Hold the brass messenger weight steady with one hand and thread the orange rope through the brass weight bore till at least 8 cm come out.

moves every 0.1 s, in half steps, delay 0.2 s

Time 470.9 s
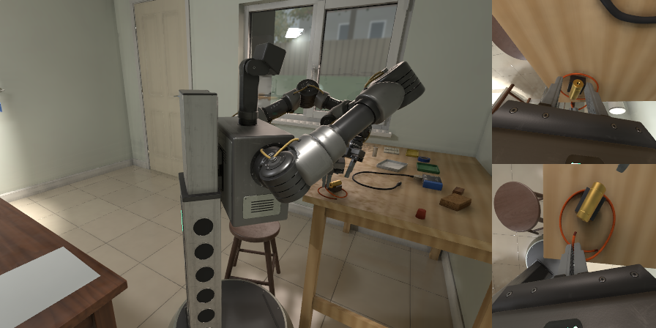C519 R588602490508597525595500470003e603502424 L613600513468592478557500418042e573515547

R501498504500568500500 L482520487
R503498505500556500500 L486518489
R503498505500540500500 L489512492
R502500502500522500500 L495506495
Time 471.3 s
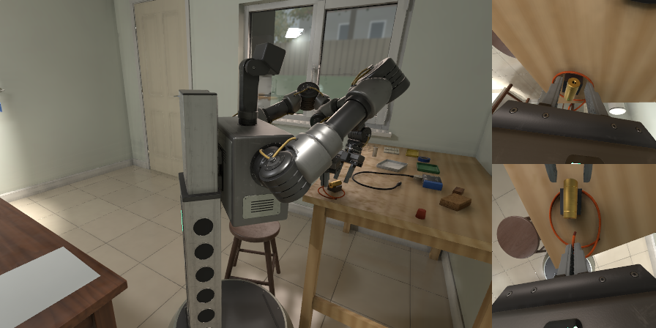C519 R588602491518597518571500430003e598499432 L610605509468592478557500418042e574518548

R500500500500510500500
hold
hold
hold
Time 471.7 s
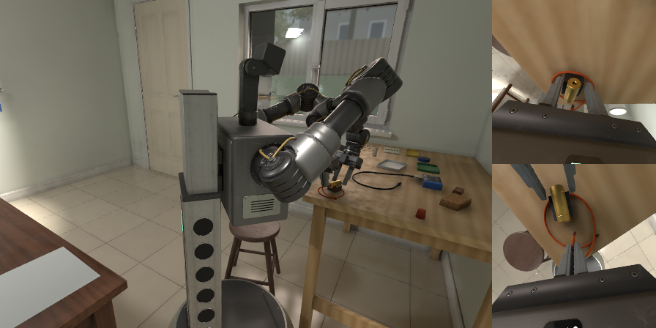C519 R588602491521597515557500418003e596499435 L609606508468592478557500418042e574519549

R501502504500494498500 L500500500500500500460
R505504509503488496500 L500500500500500500460
R505508515505482495500 L500500500500500500460
R507508518505476493500e504504501 L500500500500500500462
R507508516505478493500e502504500
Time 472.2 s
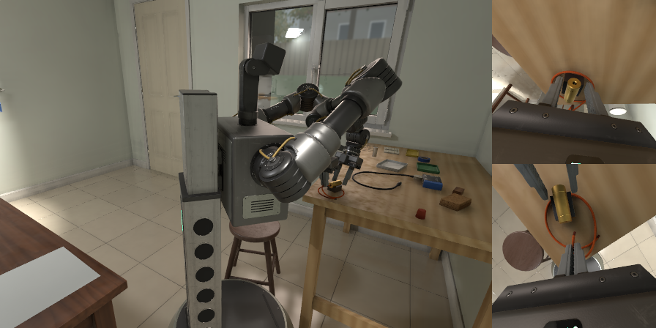C519 R589602492522596516559500420003e596500436 L609606508468592478557500418038e574519549

R504506513505484495500
R503504507502492498500
hold
hold
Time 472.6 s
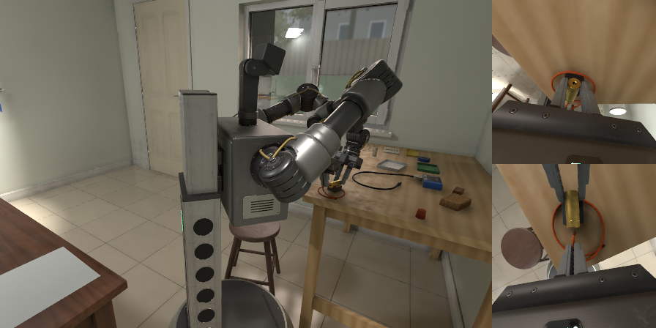C519 R590604495523595522570500428003e596501436 L609606508468592478557500418025e574519549

hold
R500500502
R501502504
R503502505
R506502503
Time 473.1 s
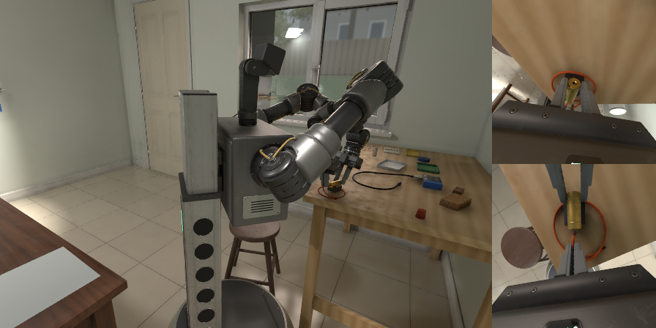C519 R590604495523595523571500429003e597501436 L609606508468592478557500418025e574519549

R508500503
R509500504500502500500
R509502506498508502500
R509504506497512504500
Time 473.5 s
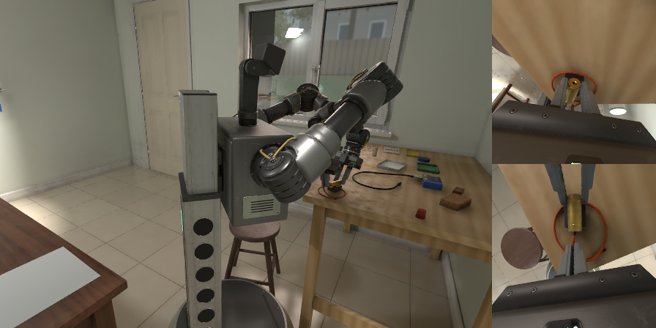C519 R591604496523595523571500429003e597502436 L609606508468592478557500418025e574519549

R511504506497516506500
R511504506497518506500
R511504506495518505500
R511504506495516503500
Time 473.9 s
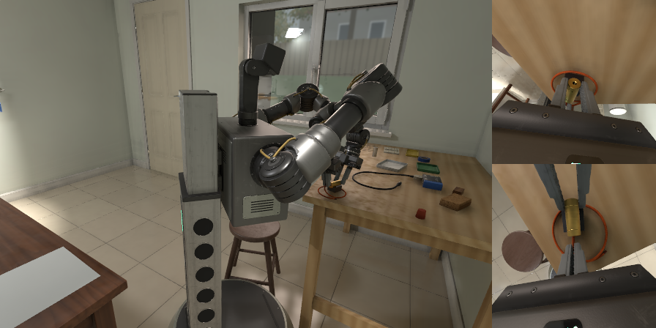C519 R593605497522595520566500425003e597503437 L609606508468592478557500418025e574519549

R508502503498512502500
hold
hold
R500500500500500500540
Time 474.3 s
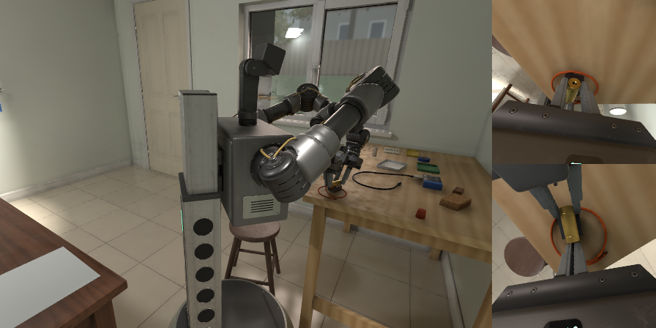C519 R595606499522597515557500418003e597504439 L609606508468592478557500418025e574519549

R500500500500500500540
R500500500500500500540
R498500498500500500540
R500500498500500500528
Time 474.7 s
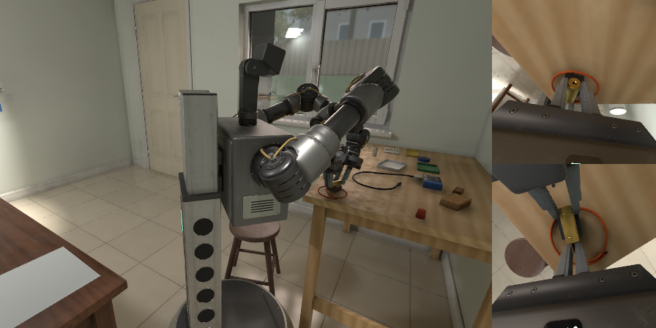C519 R595606499522596515556500417013e597505439 L609606508468592478557500418025e574519549

R500500500
hold
hold
hold
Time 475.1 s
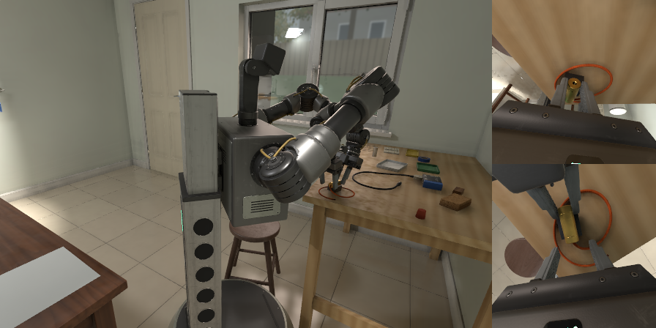C519 R595606498522596515556500417056e597505439 L609606508468592478557500418025e574519549

hold
R498498498
R491496492
R482492487
R467486478
R462482475
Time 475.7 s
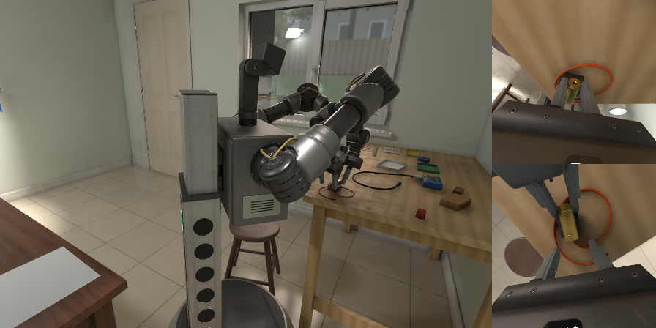C519 R594605498522596515556500417056e597504439 L609606508468592478557500418025e574519549

R471486481e487478494
hold
hold
hold
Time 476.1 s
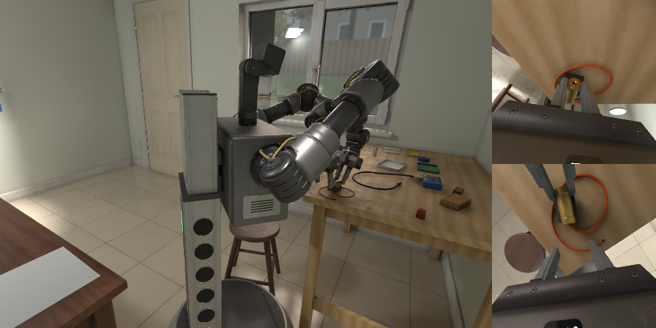C519 R588603494522596515556500417056e595501437 L609606508468592478557500418025e574519549

hold
R509502497502470500472
R517504497504442501500
R524506492506426501500
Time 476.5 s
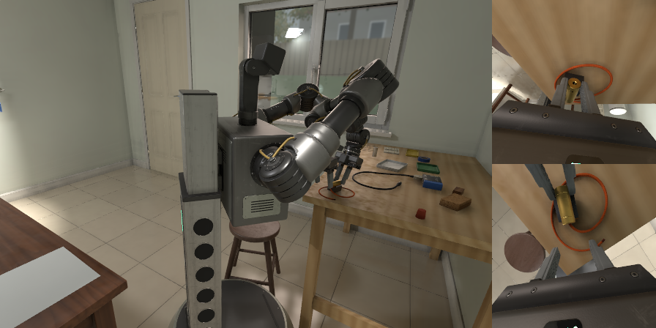C519 R588603494522596515557500418056e595500438 L609606508468592478557500418025e574519549

R522506492508424499500
R520504491508424499500e544524433
R519504493508424499500e538522436
R520504491506424499500
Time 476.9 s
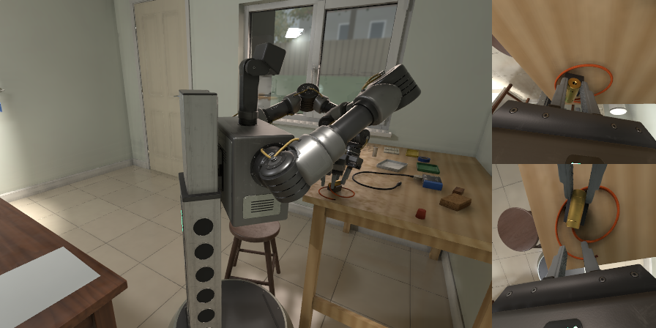C519 R592604492511596527590503455028e604504427 L609606508467592478557500418025e574519549

R520504491506422499500
R520504489508422499500
R520506489508424501500
R519506487508424499500
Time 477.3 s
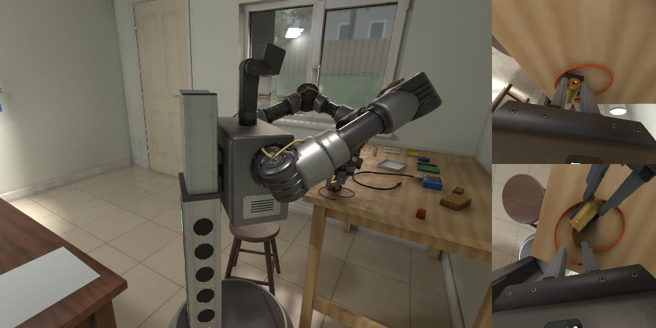C519 R596605491495594533600503506028e610508415 L609606508468592478557500418025e574519549

R519506487506426499500e508512491
R516508491506434499500e502506502
R514512490504446499500
R507522493502466500500
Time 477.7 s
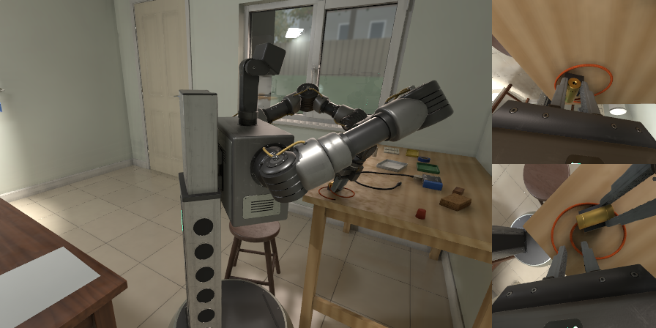C519 R600606488478593531584501554028e614513409 L609606508468592478557500418025e574519549

R505526497502482500500
R500526498
R500520500
hold
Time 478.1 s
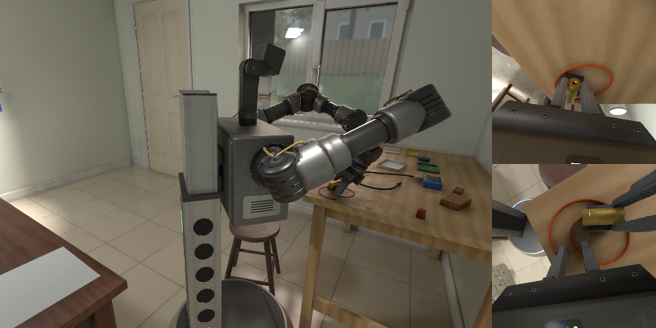C519 R602610487472592527570500571028e615515411 L609606508468592478557500418025e574519549

R500504500
hold
hold
R500500500500500500472
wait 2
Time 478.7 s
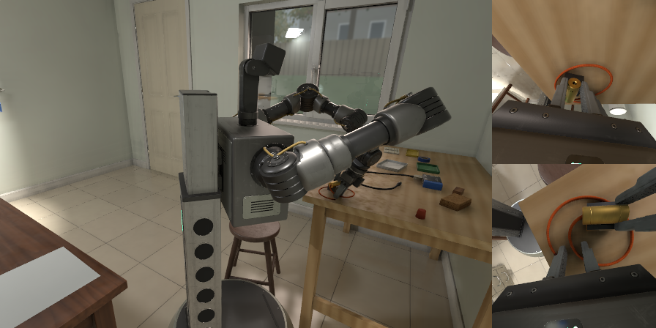C519 R602612487472592528570500571028e616517411 L609606508468592478557500418025e574519549

hold
hold
hold
hold
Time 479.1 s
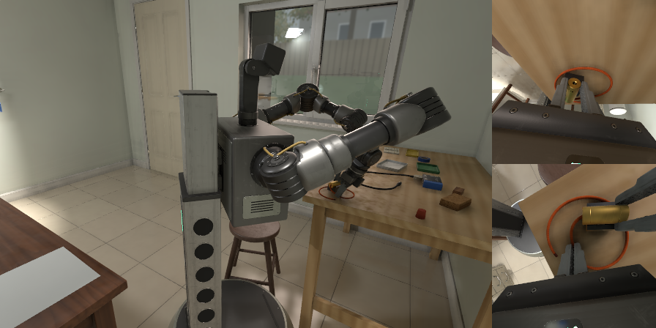C519 R602612487472592528570500571003e616517411 L609606508468592478557500418025e574519549

hold
R498498500500506500500
R492496501498518500500
R485494503496534497500
R479492506496550497500
R476490508496560497500
R478488508496564497500e488478512
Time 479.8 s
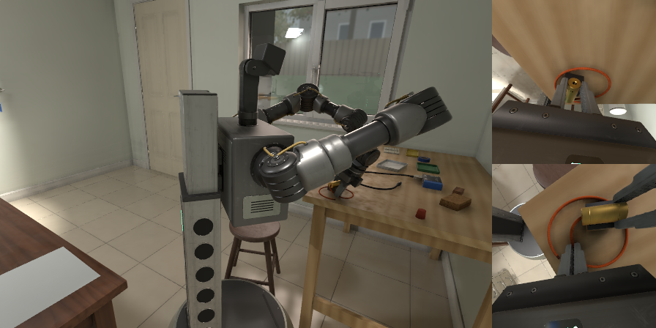C519 R600611488476592529578501563003e615516411 L609606508468592478557500418025e574519549

R480488511496564497500e481472525
R483490513494564499500e477472537
R485492514494564499500
R489492516494564499500
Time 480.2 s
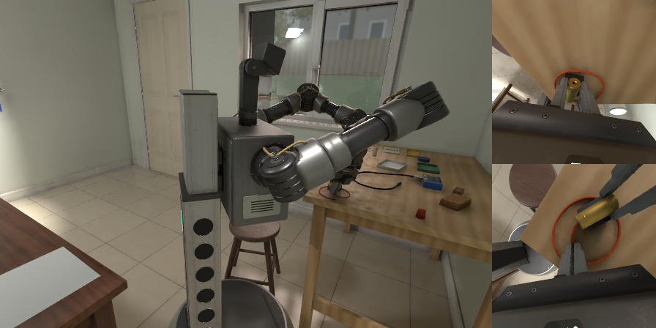C519 R596609489491594534597500525003e613513413 L609606508468592478557500418025e574519549

R489492516496564501500
R493492517496564501500
R497492516496564501500
R499494516494564501500e461480558
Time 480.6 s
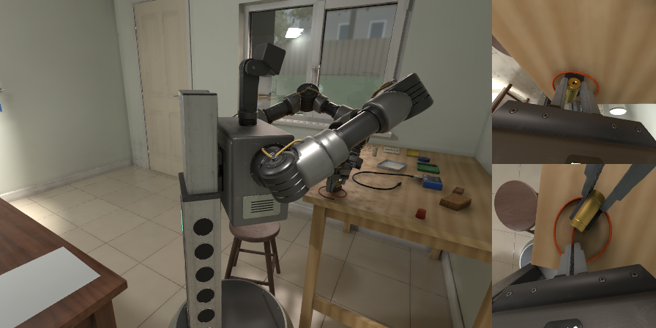C519 R594608492505595531598500482003e608508422 L609606508468592478557500418025e574519549

R501494516496564501500e462484556
R505496515495564503500e467490551
R506498513497558504500
R506498511498546502500
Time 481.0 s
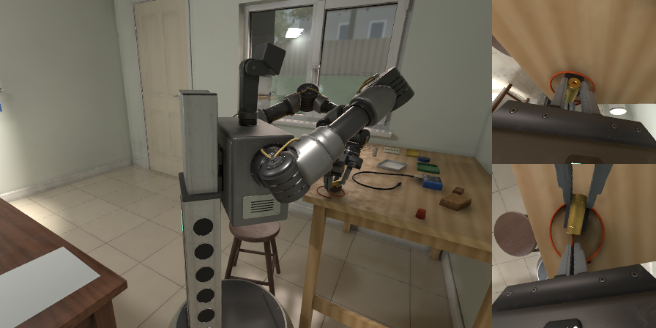C519 R593607496517596523581500442003e602505432 L609606508468592478557500418025e574519549

R503498507498530500500
hold
R500498500500504500500
hold
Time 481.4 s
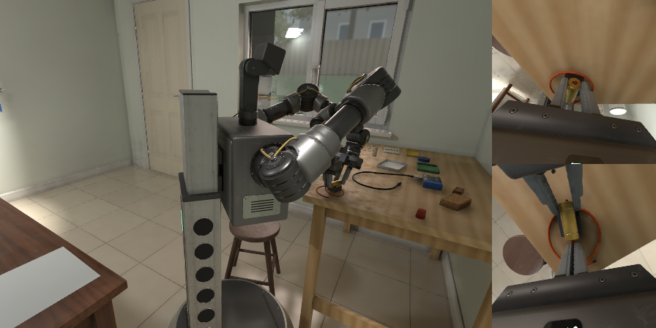C519 R594606498521597515558500419003e598505439 L609606508468592478557500418025e574519549

R500500500
R500500500500500500540
R500500500500500500540
R500500500500500500540
R500500500500500500540
R500500500500500500532
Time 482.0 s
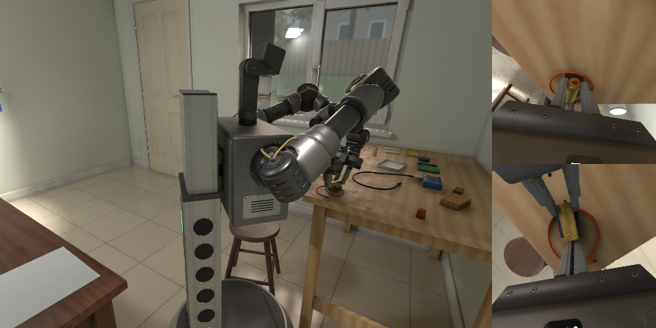C519 R594606498522597515557500418009e597505439 L609606508468592478557500418025e574519549

hold
hold
hold
hold
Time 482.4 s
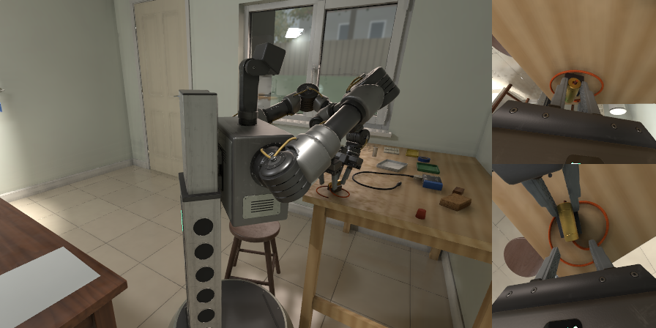C519 R594606498522597515557500418055e597505440 L609606508468592478557500418025e574519549

hold
R498498498500498500500
R491490492500490500500
R486484485502480500500
R487484481502464498500
R494490479505450497500
R496494479505442497500
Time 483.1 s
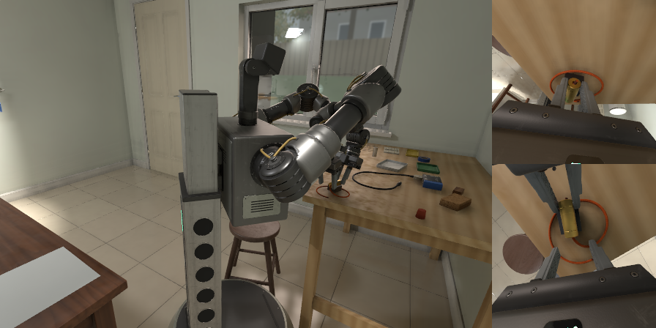C519 R593605497521596516562500421055e598504437 L609606508468592478557500418025e574519549

R497496481505442497500
R498498487503462496500e514500466
R499500496502484498500e504498487
hold
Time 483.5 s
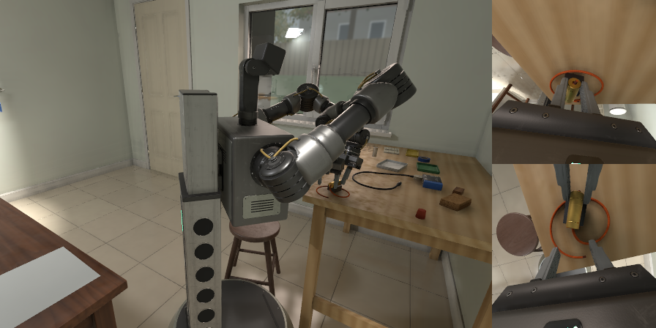C519 R592603493515595526586500449055e603503427 L609606508468592478557500418025e574519549

hold
hold
R509502497502470500472
R515504495504442501500
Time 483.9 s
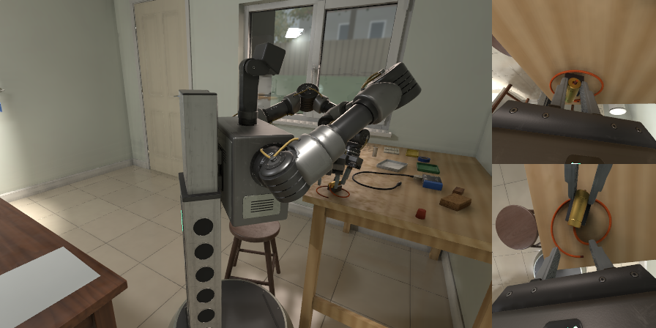C519 R592603492514595528589500455055e603503426 L609606508468592478557500418025e574519549

R522506492506424501500
R520508491506424501500e534530443
R518506491506422501500e527526450
R516506491506422501500e521524461
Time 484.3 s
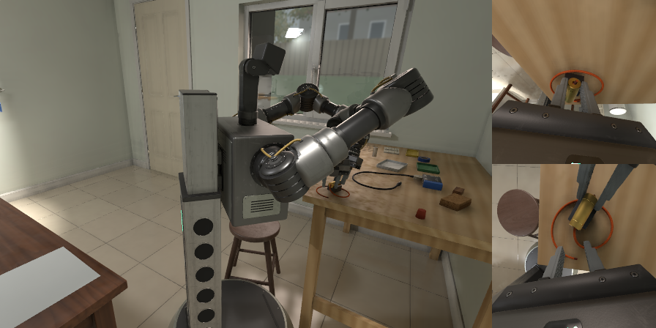C519 R594604491504594532599501484030e609507418 L609606508468592478557500418025e574519549

R518506489506424501500e517522473
R518506489506426501500
R516508491506432501500
R514514490504444501500
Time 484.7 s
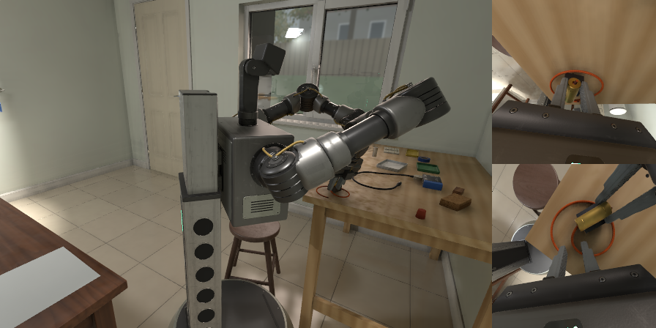C519 R598605489486593533593501537027e613512410 L609606508468592478557500418025e574519549

R507522493502464500500
R503528496500482500500
R500526500
R502520500
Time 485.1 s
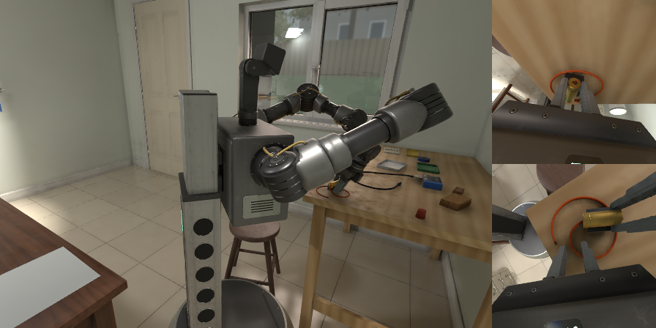C519 R601608488473592528572500569027e615515410 L609606508468592478557500418025e574519549

hold
hold
hold
R498500500500500500472
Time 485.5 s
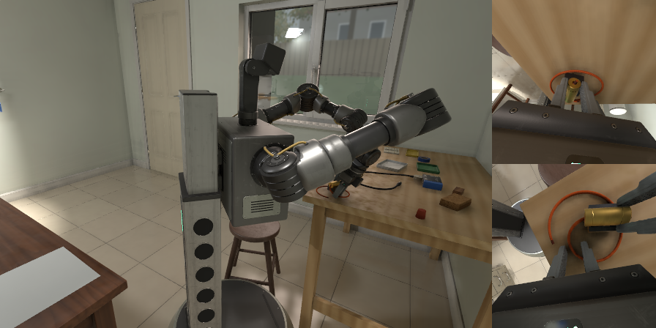C519 R601612488472592527571500571027e616518411 L609606508468592478557500418025e574519549

hold
hold
hold
hold
hold
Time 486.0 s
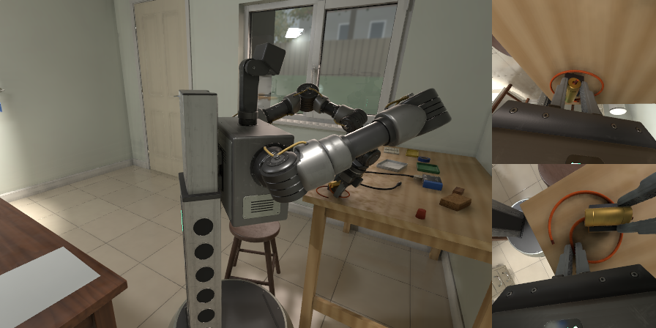C519 R601612488472592527571500571004e616518411 L609606508468592478557500418025e574519549

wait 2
R500498500500502500500
R496498501500512500500
R491496503498526498500
R483494503496542497500
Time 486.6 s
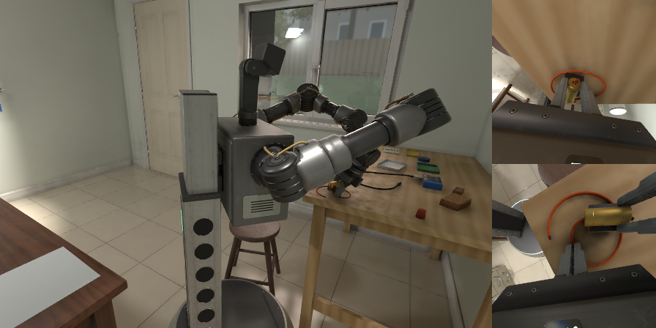C519 R601612488473592527571500570003e616518411 L609606508468592478557500418025e574519549

R479490506496556497500e492482499
R478490508496562497500
R480490511496564497500
R484490511496564499500
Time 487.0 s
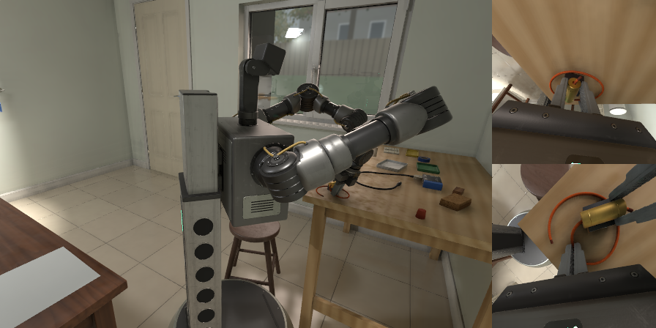C519 R597611488483593533589500545003e615516410 L609606508468592478557500418025e574519549

R485490514496564499500
R489492514494564499500
R491492515494564499500e468472555
R495492517494564501500e466472557
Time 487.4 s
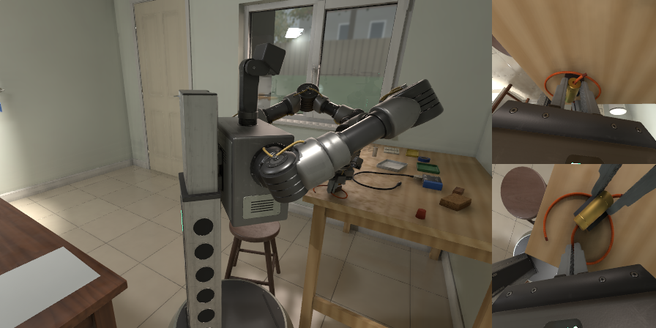C519 R594609491499594534600500503003e613512415 L609606508468592478557500418025e574519549

R495494517496564501500e466476557
R499494516496564501500e466484555
R501494516496564501500e466488553
R503494515495564503500e469492549
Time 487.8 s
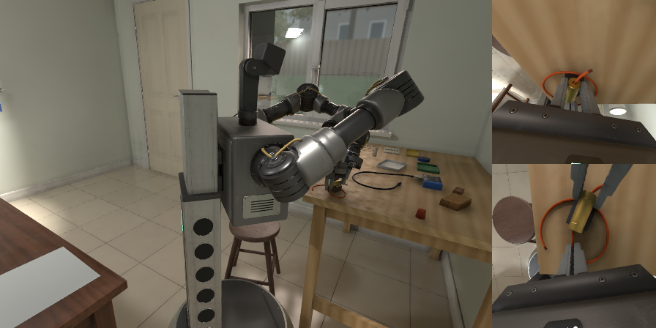C519 R593607494512595528592500461003e606507426 L609606508468592478557500418025e574519549

R505496515495562503500e471494548
R504498513497552504500
R503500509498538502500
R501500504498522500500
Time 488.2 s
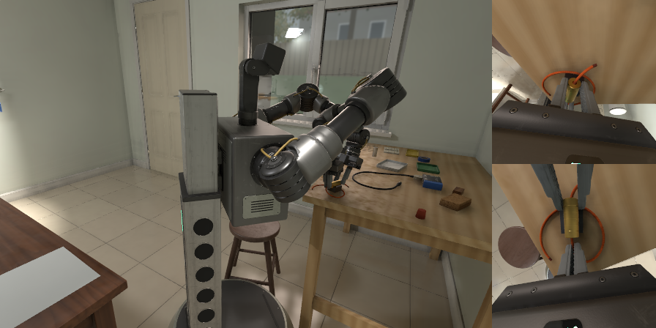C519 R594607497520596518567500426003e600506436 L609606508468592478557500418025e574519549

R502498502500508500500
R500498500
hold
hold
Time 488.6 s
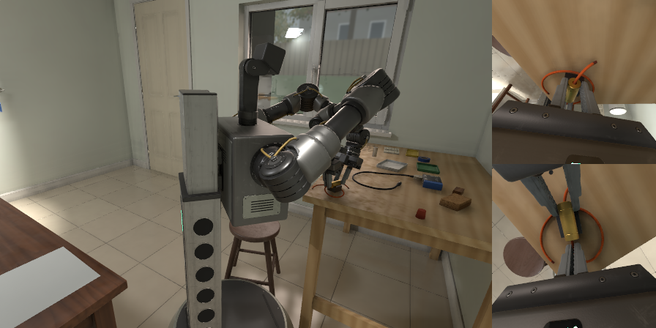C519 R594606498522597514557500418003e598506440 L609606508468592478557500418025e574519549

R500500500
hold
R500500500500500500540
R500500500500500500540
R500500500500500500540
R500500500500500500540
hold
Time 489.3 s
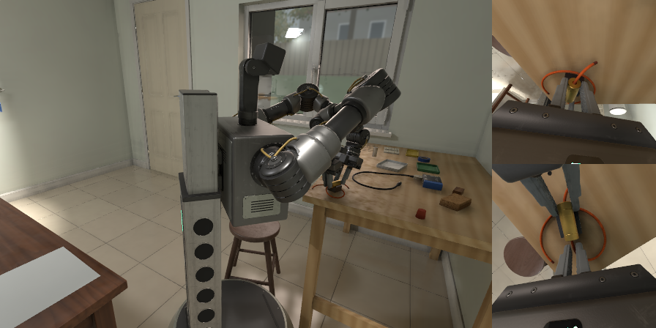C519 R594606498521597515557500418016e598506439 L609606508468592478557500418025e574519549

hold
hold
hold
R498498498
